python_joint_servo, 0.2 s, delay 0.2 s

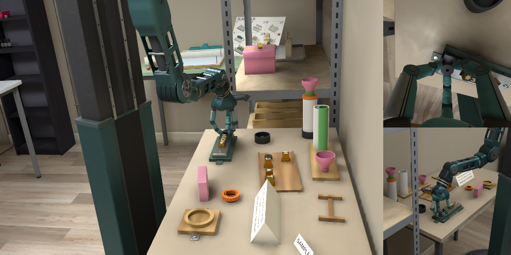R joints -96 8 80 8 -49 168, 22 412 47, 0 0 -100, 27 -96 0, 24, tips 0 -20 152, 18 11 152, -18 10 153. Torso joints 816. Base. Camera 850 -805 647, -59 72 -36, 79 60 -10
arm.servo_j([-1.684, 0.145, 1.405, 0.137, -0.859, 2.929])
arm.gripper.move(0.024)
arm.move_thumb(0.000, -0.020, 0.152)
arm.move_index(0.018, 0.011, 0.152)
arm.move_middle(-0.018, 0.010, 0.153)
torso.move(0.816)
base.move(0.000, 0.000, 0.000)

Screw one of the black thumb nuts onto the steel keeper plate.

arm.servo_j([-1.661, 0.139, 1.490, 0.248, -0.972, 2.690])
arm.gripper.move(0.037)
arm.move_thumb(0.000, -0.027, 0.152)
arm.move_index(0.023, 0.013, 0.152)
arm.move_middle(-0.023, 0.013, 0.152)
